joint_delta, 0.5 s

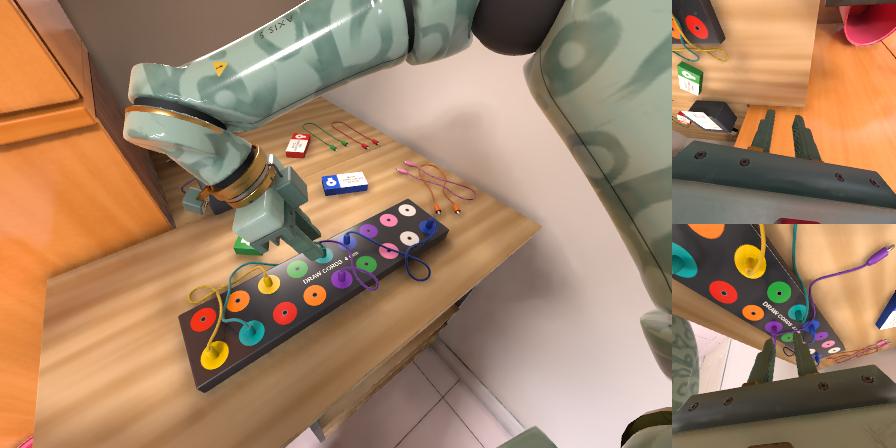R joints 138 5 -114 97 -100 121 -39, 460 -74 98, -12 -47 -87, 98 -22 -2, 26. L joints 114 72 -64 142 129 -120 110, 451 273 169, 50 -1 -87, 0 100 0, 26. Torso joints 152. Base. Head -20 47. Camera 232 -27 381, 64 -24 -73, -34 -94 0

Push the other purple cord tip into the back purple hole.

R434673607510488343722500 L501499500500501499501500
